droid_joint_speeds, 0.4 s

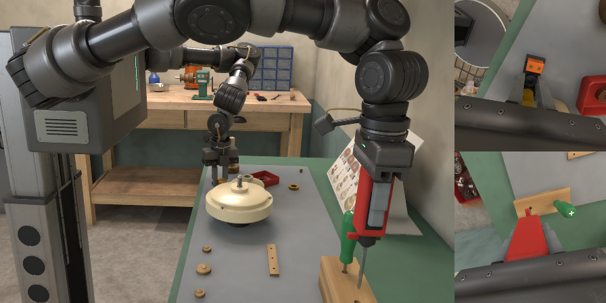R joints 116 24 -138 59 -71 38 119, 647 -388 260, 0 0 -100, -4 100 0, 42. L joints 88 30 -120 131 -67 -21 121, 350 216 33, 0 0 -100, 92 39 0, 21. Torso joints 752. Base. Camera 463 -956 539, -7 95 -32, 100 8 2

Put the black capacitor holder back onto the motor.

[-0.10, 0.04, 0.05, 0.04, 0.07, -0.10, 0.05, 0.73, 0.33, 0.01, 0.08, 0.26, -0.08, 0.28, 0.25, 0.90, -0.005, 0.000, 0.000, 0.000]
